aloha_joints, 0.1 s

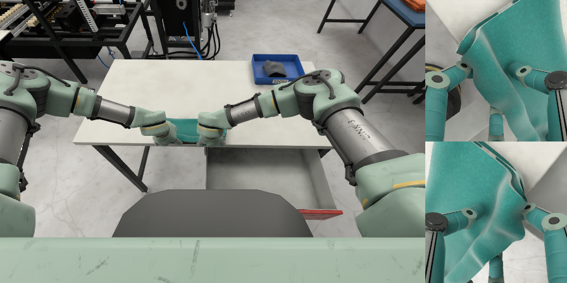R joints 78 7 -118 91 -150 76 81, 515 6 862, 37 0 -93, -93 0 -37, 36, tips 0 -25 146, 22 13 147, -25 14 147. L joints 85 31 -128 104 -151 61 81, 520 177 862, 37 0 -93, 93 0 37, 36, tips 0 26 147, 23 -13 147, -23 -13 147. Torso joints 484. Base. Head 0 57. Camera 97 1 1506, 54 0 -84, 0 -100 0
[1.479, 0.535, -2.232, 1.809, -2.637, 1.063, 1.420, 0.26, 0.000, 0.026, 0.147, 0.023, -0.013, 0.147, -0.023, -0.013, 0.147, 1.368, 0.127, -2.058, 1.597, -2.619, 1.320, 1.416, 0.26, 0.000, -0.025, 0.146, 0.022, 0.013, 0.147, -0.025, 0.014, 0.147, 0.484, 0.000, 0.000, 0.000, 0.000, 1.000]

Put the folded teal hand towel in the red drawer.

[1.475, 0.531, -2.231, 1.802, -2.635, 1.061, 1.419, 0.19, 0.000, 0.021, 0.147, 0.018, -0.010, 0.147, -0.018, -0.010, 0.147, 1.366, 0.124, -2.056, 1.590, -2.617, 1.318, 1.412, 0.19, 0.000, -0.021, 0.146, 0.017, 0.010, 0.147, -0.021, 0.011, 0.147, 0.484, 0.000, 0.000, 0.000, 0.000, 1.000]
